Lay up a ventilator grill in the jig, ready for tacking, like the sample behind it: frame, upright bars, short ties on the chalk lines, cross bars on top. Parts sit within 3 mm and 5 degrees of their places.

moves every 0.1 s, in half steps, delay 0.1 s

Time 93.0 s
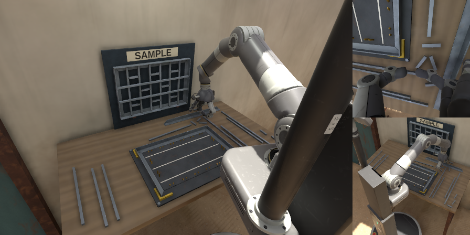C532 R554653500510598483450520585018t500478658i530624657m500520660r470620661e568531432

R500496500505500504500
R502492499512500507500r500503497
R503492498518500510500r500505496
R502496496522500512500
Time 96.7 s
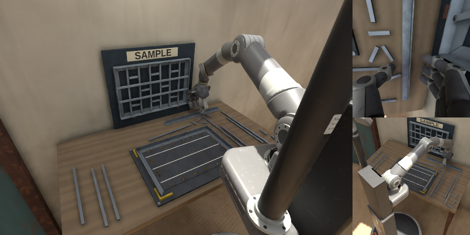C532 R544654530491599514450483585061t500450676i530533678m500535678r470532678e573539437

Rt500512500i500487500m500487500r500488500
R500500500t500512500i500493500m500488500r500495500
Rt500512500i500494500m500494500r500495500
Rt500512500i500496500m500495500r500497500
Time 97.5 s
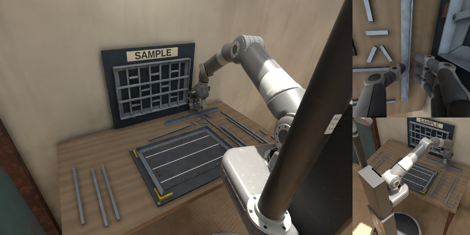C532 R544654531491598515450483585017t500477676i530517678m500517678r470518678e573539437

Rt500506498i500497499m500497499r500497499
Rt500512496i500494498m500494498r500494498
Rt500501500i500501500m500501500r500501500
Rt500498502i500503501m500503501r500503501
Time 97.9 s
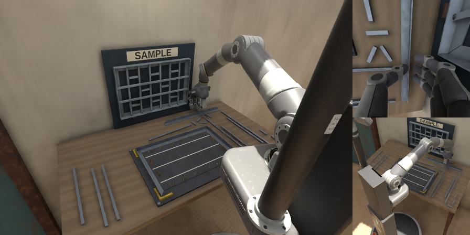C532 R544654531491598515450483585005t500485673i530513677m500513677r470513677e573539437

hold
R500502500
R504514502
R508528502
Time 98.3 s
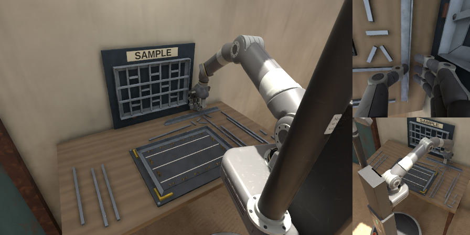C532 R544655531491598515450483585012t500481676i530517678m500516678r470517678e573540437

R506530501
R500524500
R500518500
R500514500
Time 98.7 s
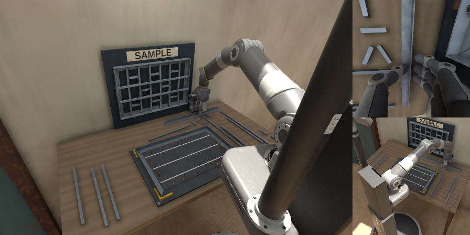C532 R545661531491599515450483585013t500481676i530517678m500517678r470517678e573544438

R500508500
hold
hold
hold
Rt500505500i500496500m500496500r500496500
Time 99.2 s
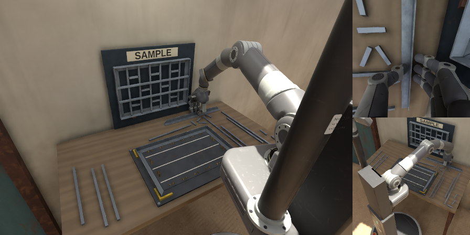C532 R545662531491599515450483585012t500481676i530517678m500517678r470517678e573545438

Ri500495500m500495500r500495500
Rt500505500i500495500m500495500r500495500
Rt500505500i500495500m500494500r500495500
Rt500505500i500495500m500495500r500495500
Rt500501500i500495500m500495500r500495500
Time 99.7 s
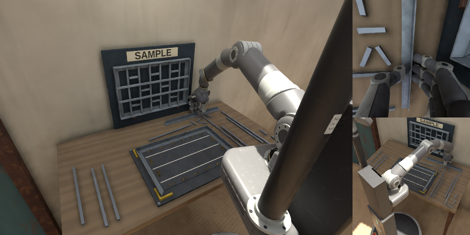C532 R545662531491599515450483585001t500486676i530511678m500511678r470511678e573545438

Rt500509496i500496498m500496498r500496498
Rt500518490i500492495m500491495r500492495
Rt500526486i500488494m500488494r500489494
Rt500524487m500488494
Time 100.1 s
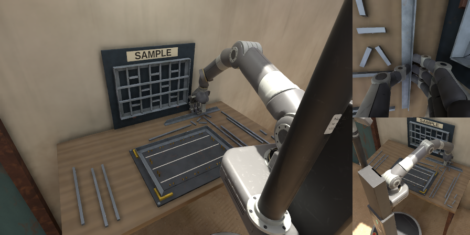C532 R545663531491599515450483585000t500488675i530509677m500509678r470509677e573545438

Ri500488495m500487494r500488495
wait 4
R500496500
hold
hold
R506482491
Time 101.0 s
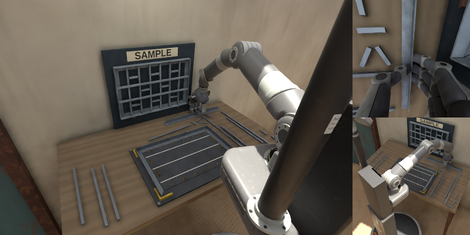C532 R545663531491599515450483585000t500489675i530509677m500509678r470509677e573545438

R515466479
R529450453
R542442425500502500500
R548442412500506500500
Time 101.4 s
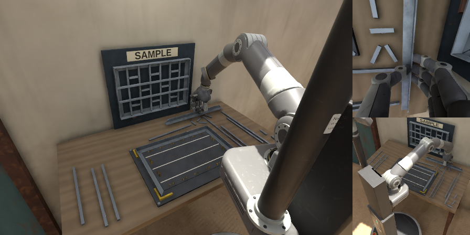C532 R549655524491598515450482585000t500489675i530510678m500509678r470508677e577528432

R547448408498512501500
R538460411497526499500
R528470418497540499500
R512482430498548501500
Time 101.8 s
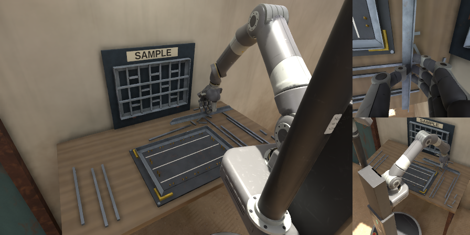C532 R559645504494598517464482591000t500489675i530509678m500509678r470508677e578509420

R503490446498552501500
R500496455497552499500
R496498457497552499500
R498498456498552501500
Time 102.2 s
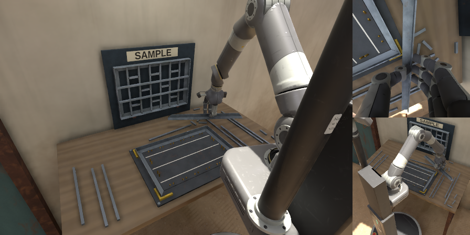C532 R560644492501598518502482598000t500489675i530509678m500509678r470509677e568503412

R499496458498550501500
R499496458498550501500
R498498456500552500500
R498498456500552500500
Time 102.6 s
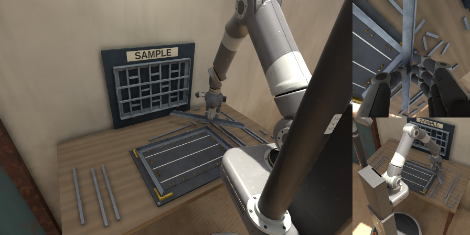C532 R560644482507598516540483590000t500489675i530509678m500509678r470509677e559501406

R496498457500550500500
R499496458500550500500
R499496458500550500500
R499498458500550500500
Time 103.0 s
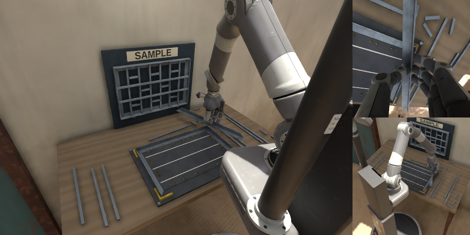C532 R559644473513598512572483567000t500489675i530509678m500509678r470508677e550501399

R499498458500550500500i500487494r500490496
R499498458500552500500
R499496458500552500500
R499498458500550500500
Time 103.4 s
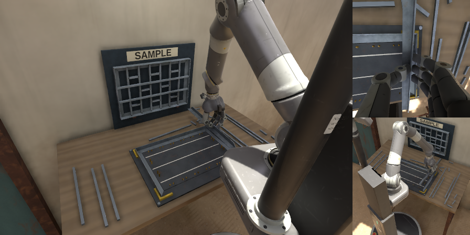C532 R559644463516598506592482534000t500489675i530509678m500509678r470509677e543501394

R499498458500550500500
R499496458500550500500
R501496457500550500500
R500498460500550500500
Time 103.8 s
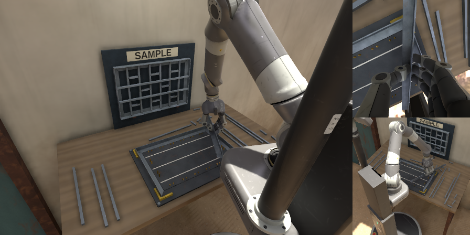C532 R559644454517598499598483496000t500489675i530509678m500509678r470509677e539501389

R500498460500550500500
R499498458500550500500
R501496457502552499500
R501496457502552499500
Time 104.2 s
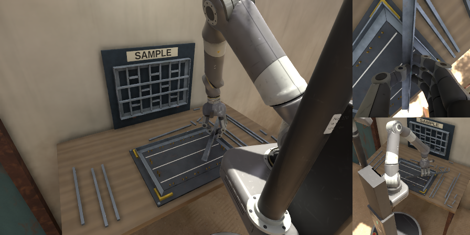C532 R559644444516598492589483458000t500489675i530509678m500509678r470509677e535501385

R501498457500550500500e496494483
R500498460500550500500
R500496460500550500500
R501496457500550500500
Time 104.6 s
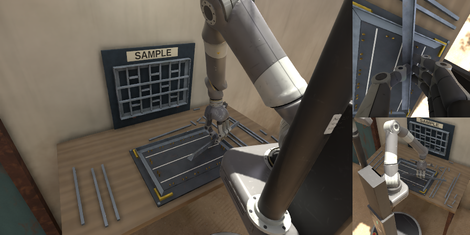C532 R559644435511599487566483427000t500489675i530509678m500509678r470509677e534500381

R502498458502550499500
R502498463501544497500
R501498468499538498500
R501498476500528500500
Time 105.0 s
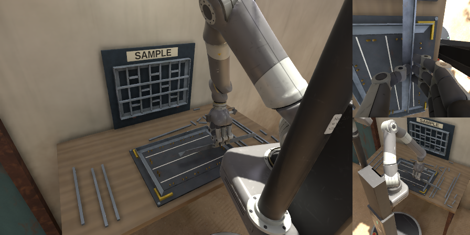C532 R559644426507599484535483408000t500489675i530509678m500509678r470509677e533500377

R502496484500518500500
R500496493
hold
hold
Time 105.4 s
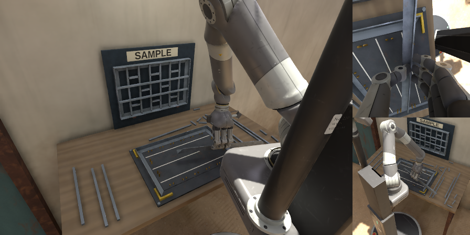C532 R559644423504599483524483405000t500489675i530509678m500509678r470509677e533499376

hold
hold
hold
R500498500
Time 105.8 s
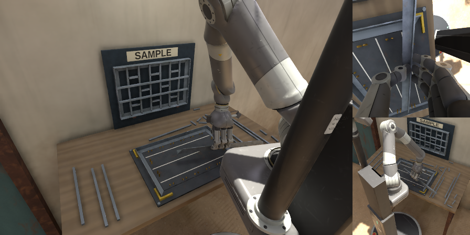C532 R559644423504598483525483405000t500489675i530509678m500509678r470509677e533499376

R502500499
hold
R500498500502502499500
hold
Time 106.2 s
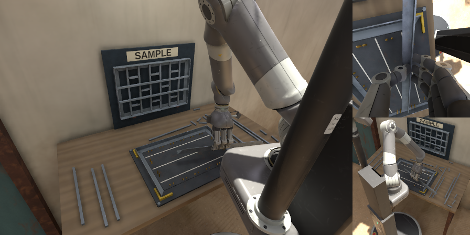C532 R559644423504599484524483404000t500489675i530509678m500509678r470509677e533499376

hold
B498500504
B493500516
B485500534
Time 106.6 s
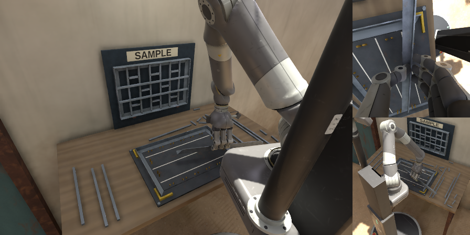C532 R557645421504599484526483405000t500489675i530509678m500509678r470509677e532499374

B478499549
R500496496501498497500 B474499559
B473498560
R500498500 B475499556
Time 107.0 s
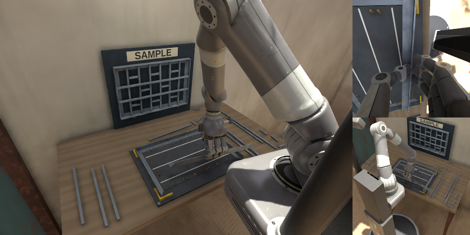C532 R546644403508598485542483411000t500489675i530509678m500509678r470509677e528500352

B480499544
B487499528
B495500511
R502498506
